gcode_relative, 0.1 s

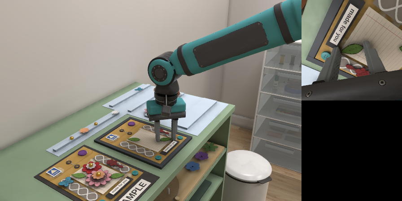R 556 -50 14, 1 0 -100, 83 56 0, 40. Camera 290 671 494, 36 -83 -42, -92 -39 -2

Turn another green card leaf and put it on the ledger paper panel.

G91 G1 X0.0 Y0.0 Z0.0 A0.0 B0.0 C0.0 S54.6
